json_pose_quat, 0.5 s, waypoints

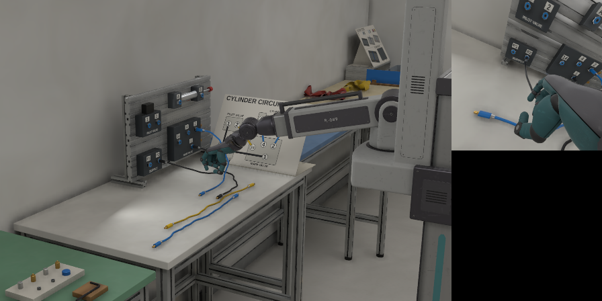R 675 124 62, 15 23 -96, 97 -23 9, 10, tips 18 27 104, 18 68 106, 7 36 86, -9 32 78, -18 32 70. Base. Camera -457 2199 809, 44 -86 -27, -89 -46 0
{"arm": {"position": [0.675, 0.124, 0.062], "rotation": [0.046, -0.775, -0.617, -0.132], "gripper": 0.010, "thumb": [0.018, 0.027, 0.104], "index": [0.018, 0.068, 0.106], "middle": [0.007, 0.036, 0.086], "ring": [-0.009, 0.032, 0.078], "little": [-0.018, 0.032, 0.070]}, "base": [0.000, 0.000, 0.000]}

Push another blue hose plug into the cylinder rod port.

{"arm": {"position": [0.656, 0.170, 0.034], "rotation": [0.086, -0.705, -0.697, -0.099], "thumb": [0.017, 0.026, 0.104], "index": [0.017, 0.069, 0.105], "middle": [0.006, 0.036, 0.086], "little": [-0.018, 0.032, 0.071]}}
